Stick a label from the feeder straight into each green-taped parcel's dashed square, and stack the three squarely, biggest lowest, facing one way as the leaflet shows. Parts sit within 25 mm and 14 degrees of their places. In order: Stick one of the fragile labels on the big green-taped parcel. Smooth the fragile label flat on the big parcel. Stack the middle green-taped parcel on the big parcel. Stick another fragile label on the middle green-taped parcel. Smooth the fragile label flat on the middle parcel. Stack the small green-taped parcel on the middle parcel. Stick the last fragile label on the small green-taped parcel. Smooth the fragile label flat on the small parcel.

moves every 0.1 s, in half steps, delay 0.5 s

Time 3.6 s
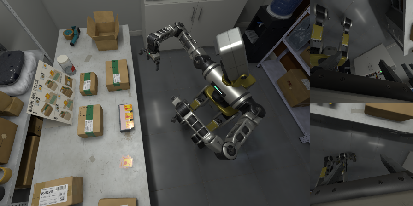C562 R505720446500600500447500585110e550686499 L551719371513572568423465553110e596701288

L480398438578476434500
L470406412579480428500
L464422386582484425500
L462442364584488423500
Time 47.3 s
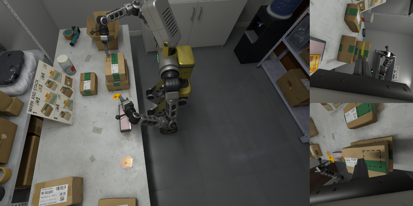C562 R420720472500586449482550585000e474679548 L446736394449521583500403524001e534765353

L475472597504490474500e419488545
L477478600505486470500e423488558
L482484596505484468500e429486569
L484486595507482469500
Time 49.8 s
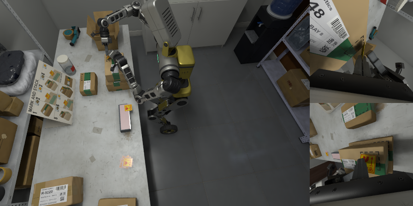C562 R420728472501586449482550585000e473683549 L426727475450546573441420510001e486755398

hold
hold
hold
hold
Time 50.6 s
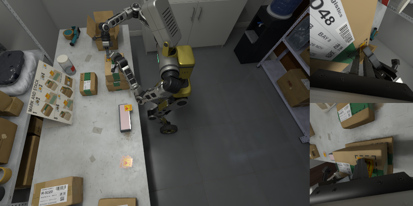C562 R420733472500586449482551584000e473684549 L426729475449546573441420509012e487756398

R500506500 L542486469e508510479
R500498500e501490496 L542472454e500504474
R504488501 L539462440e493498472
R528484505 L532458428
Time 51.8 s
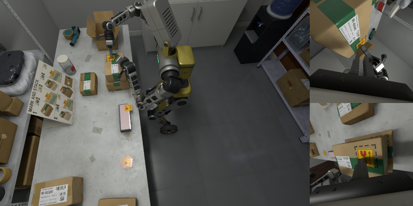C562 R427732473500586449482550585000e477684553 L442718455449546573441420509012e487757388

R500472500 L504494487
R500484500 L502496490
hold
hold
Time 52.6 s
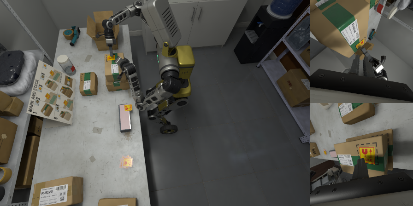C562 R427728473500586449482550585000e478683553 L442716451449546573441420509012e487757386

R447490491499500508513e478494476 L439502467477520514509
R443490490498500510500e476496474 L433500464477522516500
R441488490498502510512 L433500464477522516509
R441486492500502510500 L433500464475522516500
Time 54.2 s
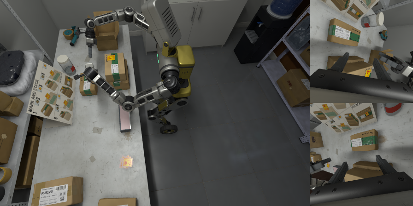C562 R386722467482583448473547584092e460682529 L394720425464571560496434575078e466724370

R483604503500502502500 L488606476498500502500
R489604502 L493606483
R494598501 L495598491
R498574500e495534481 L498574498
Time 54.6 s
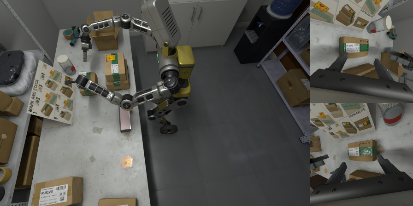C562 R375737467479582448470546584092e455691520 L383736416465575556508443581078e466724370

R500548502 L500548500
R500522500 L502522502
hold
L500500500
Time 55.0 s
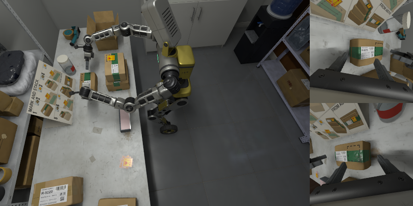C562 R372759467478582447471546584092e453704516 L381759412464575556509443582078e470732370

hold
hold
hold
R502500490 L498498510
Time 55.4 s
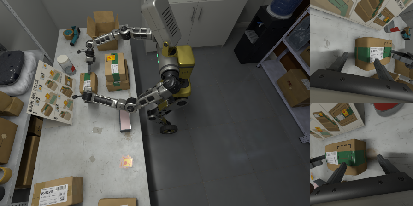C562 R372766467478582447471546584092e453707514 L381766412464575556509443582078e471735371

R504500478 L496498524
R507500459 L495500542
R509500445 L493500552
R509500447 L494500550
R507500459 L495500542
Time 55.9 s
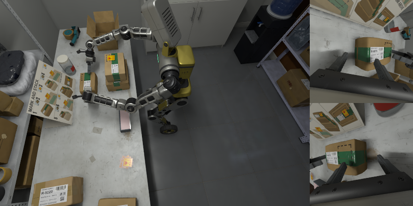C562 R373766466477582448471546584092e453707514 L381765413464575556509443582078e471735371

R506500466 L495500532
R504500476 L496500524
R506500479 L499500520
R505498481 L501498518
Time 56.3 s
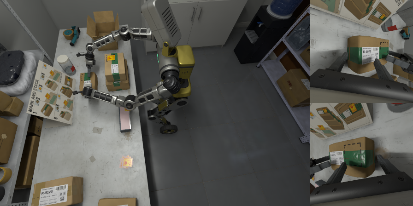C562 R374766456478582448471546584092e453706511 L380766423464575556509443582078e469733377

R505490483 L501488516
R505478483 L501478516
R507470483 L501470516
R507472483 L501470516
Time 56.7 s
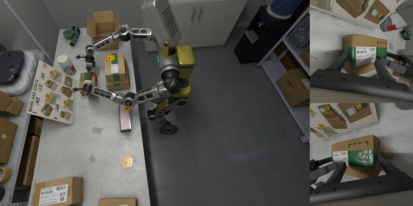C562 R374766453476583450472544585094e452706509 L379765426464576554507445583080e468732380

R505482483 L501478516
hold
hold
hold
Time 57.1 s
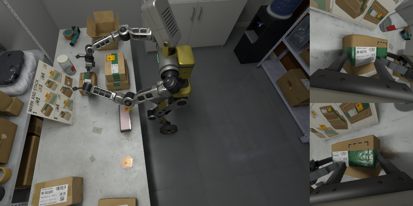C562 R375763453477583450472543586094e452704510 L379763426464577553507446584081e468731380

R507480483 L501478516
R509458483e501476508 L503458517
R513428484e502456512 L507428517
R515406484 L511404518
R514392486 L511388520
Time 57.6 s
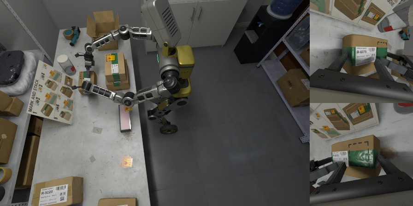C562 R374761453477583450472543586094e452703510 L379761426464577553507446584080e467730379

R514390486 L511386520e484452497
R518388489 L513386520
R524390490 L521390522
R539398496e518446525 L538396529
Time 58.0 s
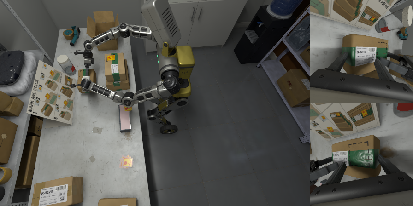C562 R375750453476583450472543586094e453694513 L379750427464577553507446584081e466727378

R559408502 L555408536
R580430509 L576430543
R595454516 L591454550
R602476519e552482586 L599478553
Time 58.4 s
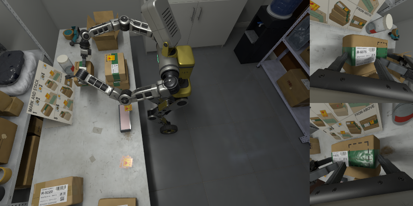C562 R378727454476583450472543586094e455683516 L382727427464577553507446584080e462716377

R608490520e557490583 L603492552
R608496520492494497500e558502579 L605500552e512540500
R608498522e559510571 L604500554e511520486
R606500522494494499507e560514565 L603500552e506502475
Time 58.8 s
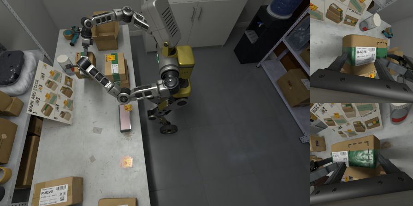C562 R391710459476583450472543586095e463674531 L395710432463577553507446584081e462715376

R598500519e557518556 L597502549e504494476
R577498511e544516540 L574502541e501490484
R550498502 L549500533e501498496
R528500493 L525500522508504499506e501506504
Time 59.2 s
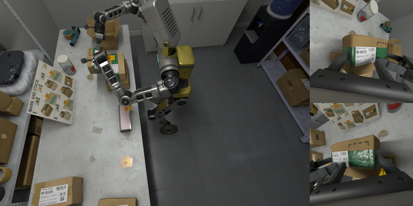C562 R413709467476583450472543586095e477672548 L417708441463577552506446584081e465721374

Le502506502
hold
R505496485492496499500
hold
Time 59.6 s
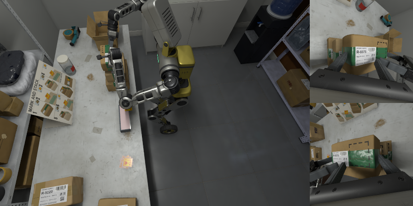C562 R430709473476583450471543586095e487675558 L434709447463577552506446584081e465719370

hold
R505504485 L504504515
R507512485 L504512515
R506520487 L504520515
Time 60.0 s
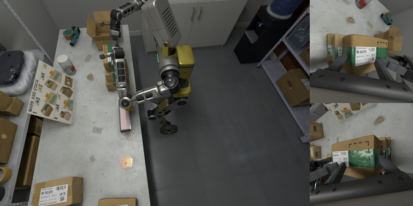C562 R432709474477584450471543586095e488675558 L436709448464577552506446584081e465719370

R506522487 L504522515508502503500
R507520485 L504520515
R507516485494494499500 L504516515
L504508515
R504502487492496499500
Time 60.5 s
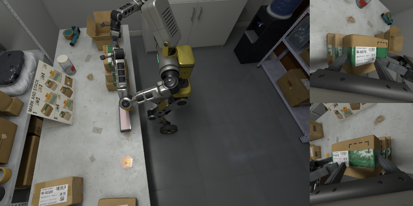C562 R432712474477584450471543586095e488676559 L436712448464577552506446584080e465721369

L501500516
hold
R504502487 L500500512
R502502498 L502500502
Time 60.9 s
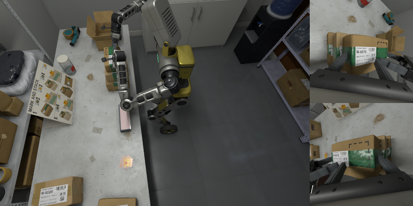C562 R433715474477584451470542586095e488678559 L437715448462577552506446584080e467723368

R500498512 L506496489
R498478522 L506476477
R495456528498500498488 L503456470502500498496
R488440522501500494500 L496446465510502500500
R481438515502500486466 L490448462522504500492
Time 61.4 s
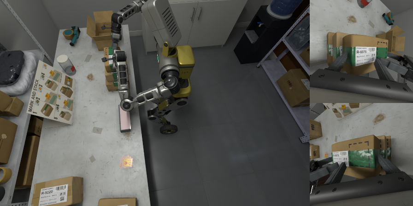C562 R433716474477583450470543585094e488678559 L437715448462576552506446584080e467724367

R472442507502500476500e468462464 L484464461530504501500
R469450505503500470477 L482480462534504502493
R473462502504500474500 L480488462536506500500
R480474501503500480500 L480488462536506500493
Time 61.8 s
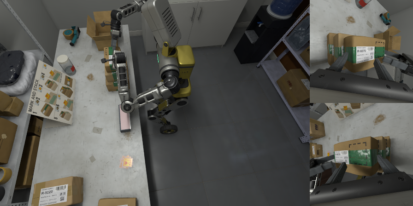C562 R432709479479582447470546583080e490678560 L438708443463574556507442581073e467722364

R488486500 L487492459534502502500
L492500454535500500491
L503512446533498497500
L513526437531494497497
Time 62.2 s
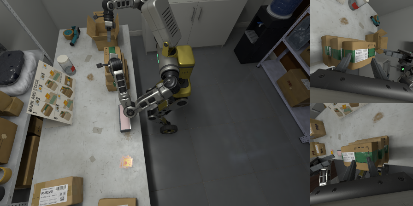C562 R426697481495586449478549584028e481671551 L434701434465558573510425565059e474730357

L527542436527492494500
L537556435524488492500e603568489
L545564439516486491500e610562494
L550566442510486490496e614548497
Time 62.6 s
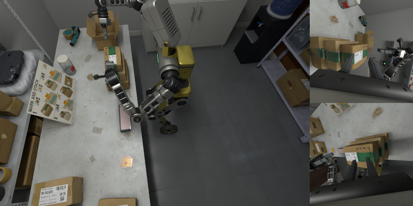C562 R424694481500586450482550585028e479669549 L432701424467536587511410542043e485742352

L554568446506486489500e617538502
L555572449504484489500e620532512
L555572449504484489500
L555570449504486489496
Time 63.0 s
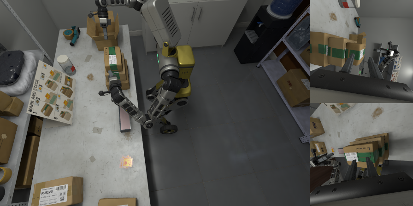C562 R424694481500586450482550585028e479670549 L438711409461520590504403524040e508757349

L553572448504486489500
L553572448504484489500
L555572449504484489500
L555572449504486489497
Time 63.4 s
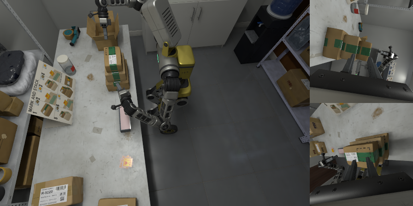C562 R424694481500586450482550585028e479669549 L450726397451519585494402519036e534764351

L553570450504486489500
L548566453504486490500
L536550466503490492500e535494534
L524532478503494494500
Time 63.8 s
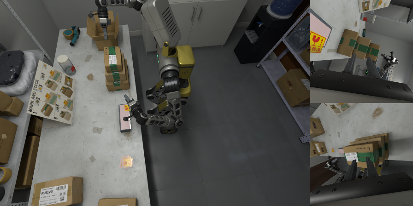C562 R424694481500586450482550585028e479669549 L463741385443521579484402514032e557764360

L512516490
L503506496
hold
hold
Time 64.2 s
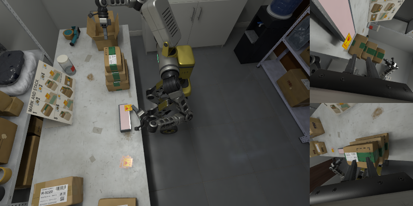C562 R424694481500586450482550585028e479670549 L474756374436523573475403509029e570762369

L492512509
L485528518500500500497
L477546527
L470554533
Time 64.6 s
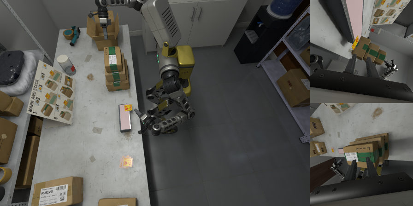C562 R424694481500586450482550585028e479670549 L476759372435523573474404507029e571761370

L468542535
L470526533
L475512530
L480504525
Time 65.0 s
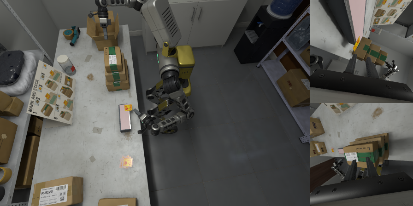C562 R424694481500586450482550585028e479670549 L474763375435523573474404507026e569763373

L487500514
hold
hold
L500500498500498500473
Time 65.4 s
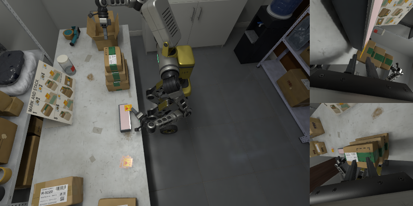C562 R424694481500586450482550585028e479669549 L467771382435523573474404507026e566766376

hold
L500500500500500500500
hold
hold
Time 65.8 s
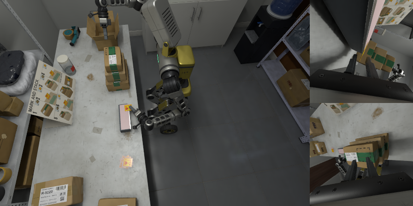C562 R424694481500586450482550585028e479670549 L465772385435523573474404507026e565766377

hold
L500498500
L502486500
L504472501
